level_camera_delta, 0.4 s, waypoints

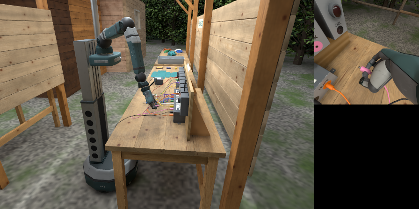R -1 529 1180, 49 84 24, -3 29 -96, 2, tips 18 34 106, 18 58 108, 6 45 63. Base. Camera 1509, 0 39 92, 100 -1 0

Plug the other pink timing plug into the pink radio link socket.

R562464503522505514498t501510495i502490494m500500500 B500500500
